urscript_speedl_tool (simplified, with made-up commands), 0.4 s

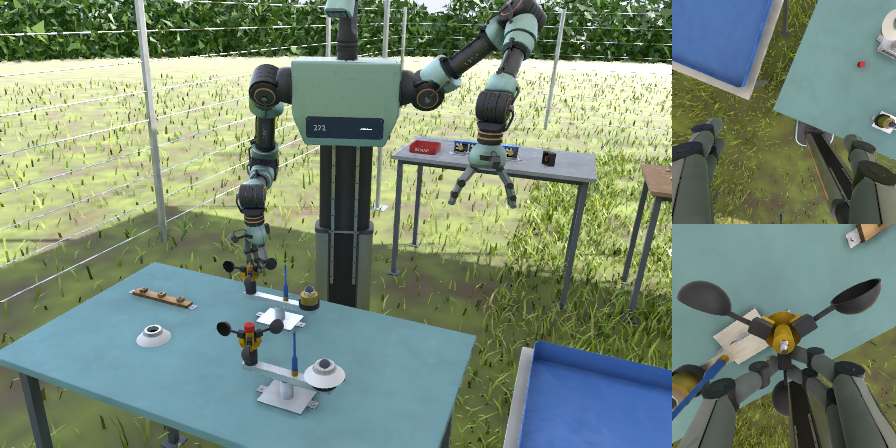R -226 730 1506, 3 100 6, -61 -3 79, 6, tips 0 -12 145, 12 13 146, -12 8 146. L 376 434 1295, 0 100 0, -100 0 6, 126, tips 0 75 145, 12 -74 147, -12 -74 147. Base. Camera 885, 1 36 93, 100 -2 0

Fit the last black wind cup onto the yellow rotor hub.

right: speedl(in_tool([0.000, -0.005, 0.000, 0.01, 0.01, 0.12]), a=5)
right: rq_move(255)
right: set_thumb([0.000, -0.028, 0.015])
right: set_index([0.000, 0.024, 0.011])
right: set_middle([0.000, 0.024, 0.014])
left: speedl(in_tool([0.000, 0.000, 0.000, 0.00, 0.00, 0.00]), a=5)
left: rq_move(0)
left: set_thumb([0.000, 0.000, 0.000])
left: set_index([0.000, 0.000, 0.000])
left: set_middle([0.000, 0.000, 0.000])
set_base([0.000, 0.000, 0.000])
